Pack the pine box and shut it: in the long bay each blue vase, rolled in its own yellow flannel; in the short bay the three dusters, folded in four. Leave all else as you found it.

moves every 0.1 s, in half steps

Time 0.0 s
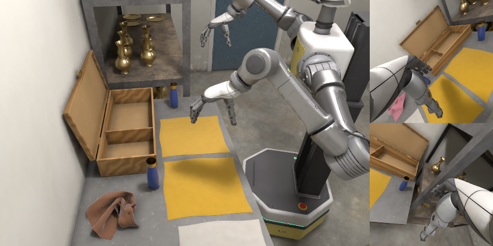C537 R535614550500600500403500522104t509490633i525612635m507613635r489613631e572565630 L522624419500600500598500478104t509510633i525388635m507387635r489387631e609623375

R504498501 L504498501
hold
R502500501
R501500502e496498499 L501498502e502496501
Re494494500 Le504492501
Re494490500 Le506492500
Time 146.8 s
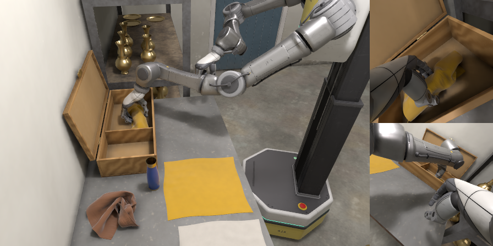C537 R521651520498598481406491467007t516534634i516568635m507547580r489544571e567602625 L445676494521598503597479512057t513485634i524411635m506413635r489412631e545623472

L502500499
Li501497500
Li501498501
Li501499501
Li501500501
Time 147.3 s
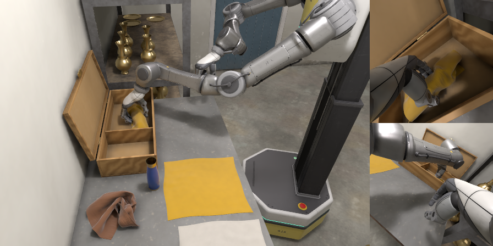C537 R521651520498598481406491467007t516534634i516568635m507547580r489544571e567602625 L445676493520598503597479513058t513485634i525410635m506413635r489413631e545623471

hold
Li501500501
L504494501500500500500i500501501
L503482503i500501500
L501462502499500502500i500501500
L500442500499500504500i500502500
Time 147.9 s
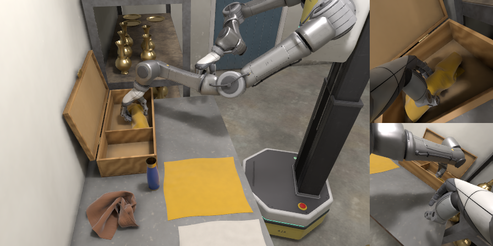C537 R521651520498598481406492467007t516534634i516568635m507547580r489544571e567602625 L445672494520598503597480513057t513485634i525412636m506413635r489413631e545623471

L502430499498500506500e492488485
L504426499500502506500i500501500
L509426492503500509500
L514430481507498511500
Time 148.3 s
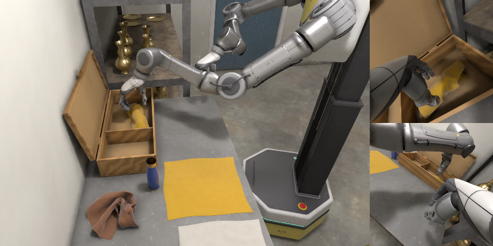C537 R521651520498598481406491467007t516534634i516568635m507547580r489544571e567602625 L445657493514599503598486513056t513485634i525413636m506413635r489413631e545623466

L526432468511500512500
L539434453513500512500
L550442444512498514500
L555452442512498514500
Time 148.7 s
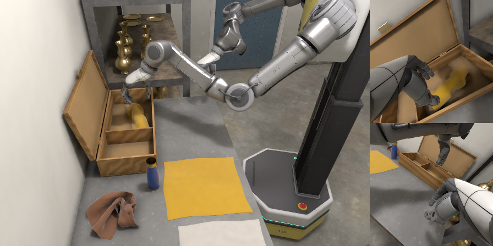C537 R521651520498598481406491467007t516534634i516568635m507547580r489544571e567602625 L452644484504599512599495513056t513485634i525413636m506413635r489413631e552629456

L557466444512500510500
L555478448512500508500
L555484450512500508500
L556488452513502506500
